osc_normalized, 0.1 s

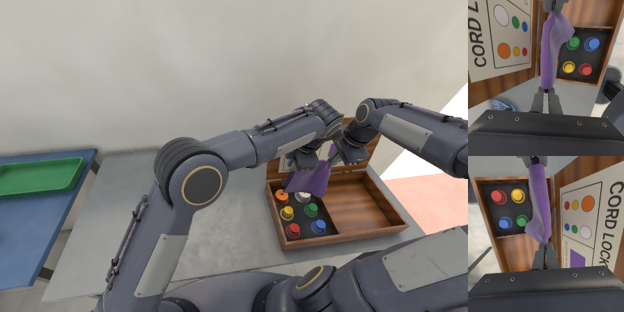R 421 -396 1067, 20 0 -98, 98 0 20, 3. L 419 -254 1068, 21 0 -98, -98 0 -21, 9. Base. Head -8 47. Camera 51 -14 1544, 67 -9 -73, -14 -99 0

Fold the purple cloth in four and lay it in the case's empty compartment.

[0.000, 0.000, 0.000, 0.000, 0.000, 0.000, 0.90, 0.000, 0.000, 0.000, 0.000, 0.000, 0.000, 0.91, 0.000, 0.000, 0.000, 0.000, 0.000]
